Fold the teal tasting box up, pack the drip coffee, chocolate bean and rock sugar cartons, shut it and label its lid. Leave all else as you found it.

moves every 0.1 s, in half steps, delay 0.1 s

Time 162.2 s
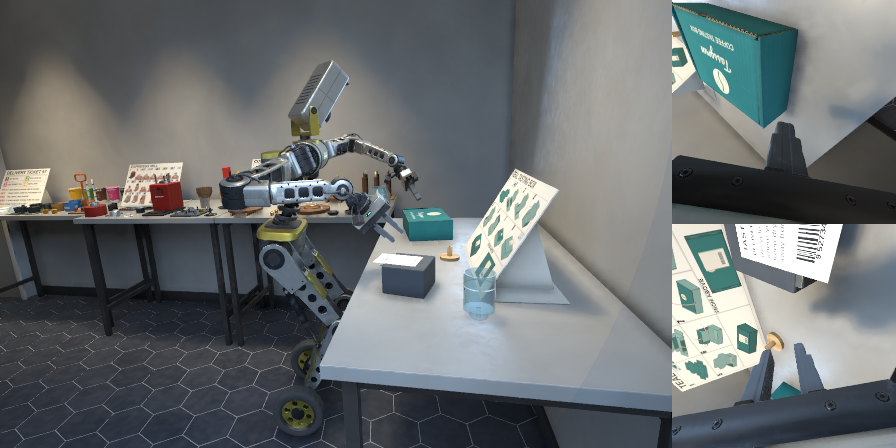C513 R539576527574567509433573511026e426538523 L586578677536573442517556581000e517516757

R437486415503500464500e448558576
R438490421504498465500e468548558
R443488428503500467500e486544543
R457488447502500473500e498542531
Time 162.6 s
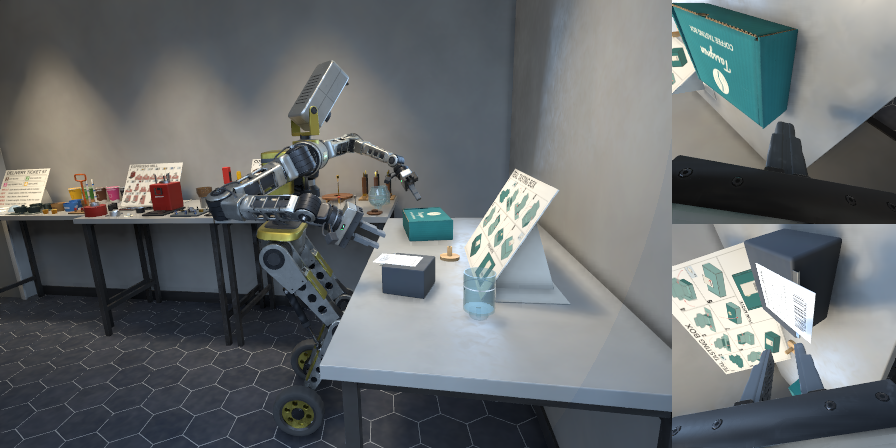C513 R525574508589545510454587515026e413548538 L586578677536573442517556581000e517516756

R473494467501500482500e503530518
R487498483
hold
hold
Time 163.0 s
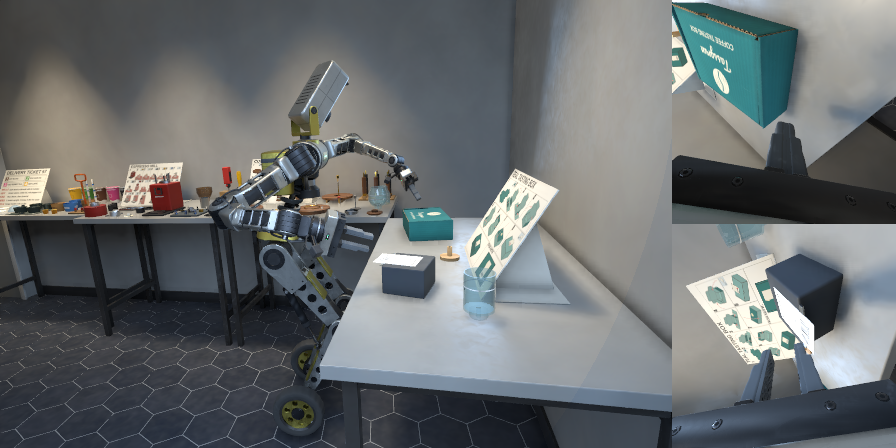C513 R518572499594532510466593517026e413554543 L586578677536573442517556581000e517516757

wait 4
R500502500
hold
hold
hold
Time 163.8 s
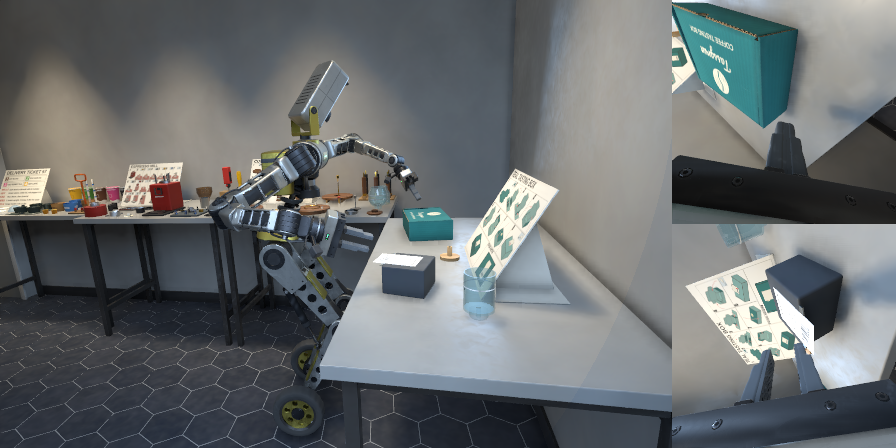C513 R518572499594533510466593517026e413554543 L586578677536573442517556581000e517516756

R503520507499502497500e496494502
R505540510498502496500e493492503
R507546511498504496500e495494501
R510544511498504496500e497498501
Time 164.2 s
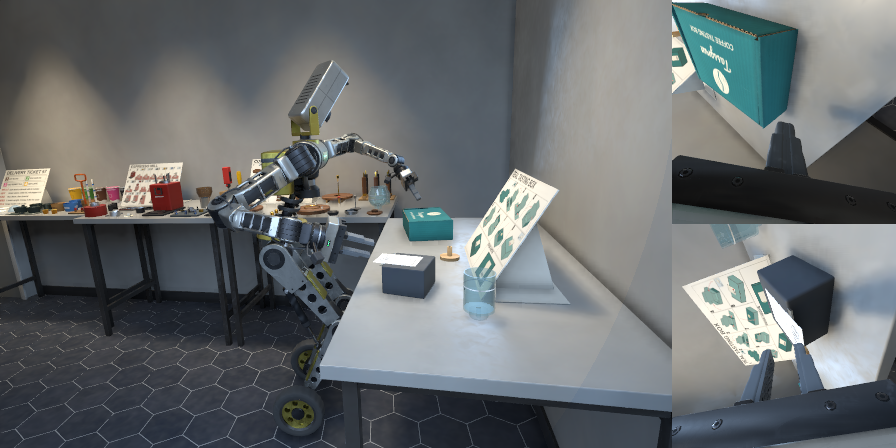C513 R519578500595531509468593516026e413553543 L586578677536573442517555581000e517516756

R518530509e506502494
R526514504e513504487
R529508501e515504483
R528508503e515502483
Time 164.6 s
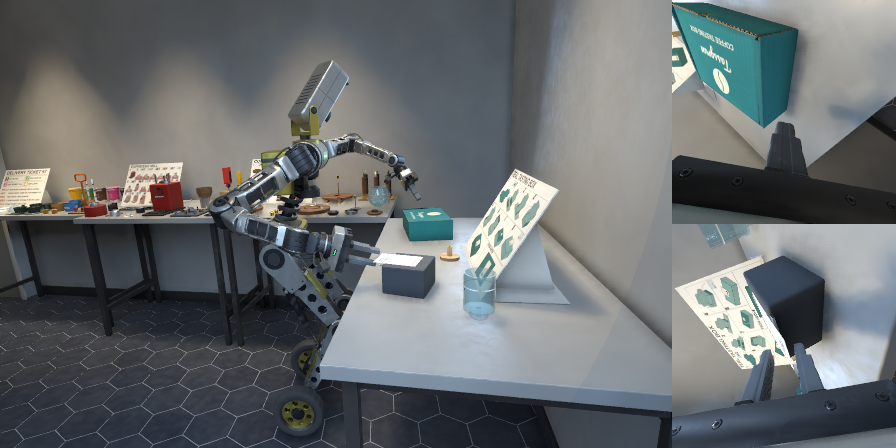C513 R523583502595530507470594516026e414554542 L586578677536573442517556581000e517516756

R518504501
hold
hold
R498500499500500500474
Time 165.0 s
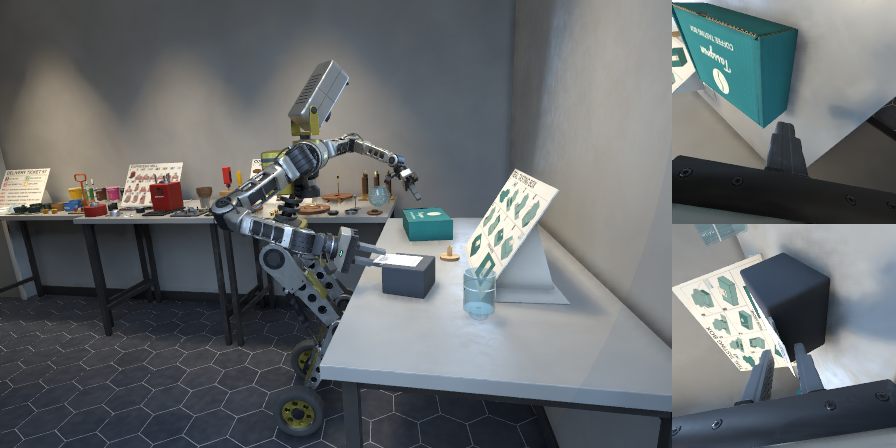C513 R526584502595530507470594516026e416554539 L586578677536573442517556581000e517516756

hold
hold
hold
R499512502
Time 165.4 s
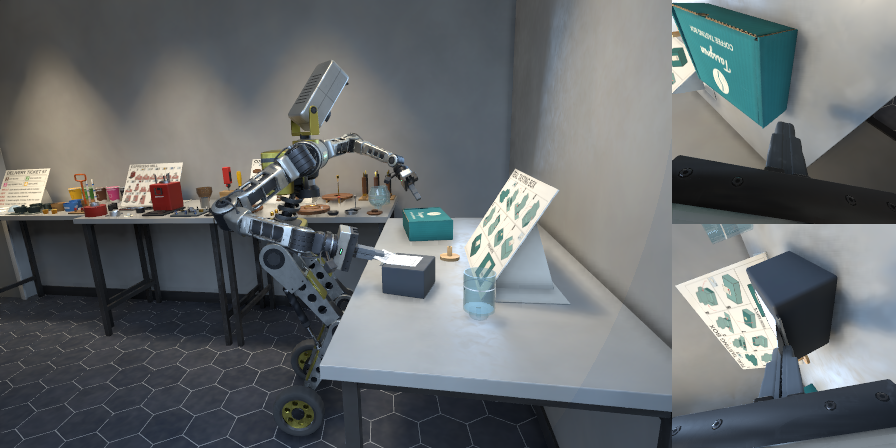C513 R526582502596528507471595515000e416555540 L586578677536573442517556581000e517516756

R500508500
R500502500
R500496500
R500486500
